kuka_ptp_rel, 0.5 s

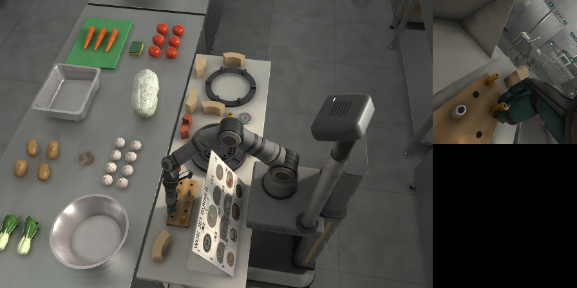R joints 5 48 12 91 39 48 -116, 493 137 53, 0 0 -100, -1 100 0, 15, tips 13 26 105, 18 52 106, 3 54 106. Torso joints 573. Base. Camera 181 781 1560, 10 -55 -83, -99 -16 -1

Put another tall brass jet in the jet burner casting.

PTP_REL {A1 0.02, A2 0.19, A3 0.03, A4 -0.09, A5 -0.01, A6 -0.08, A7 -0.06}
GRIP(0.0)
SET_thumb({thumb_x -0.1, thumb_y 1.2, thumb_z -1.0})
SET_index({index_x -0.2, index_y -3.6, index_z -0.8})
SET_middle({middle_x 0.0, middle_y -4.6, middle_z -0.6})
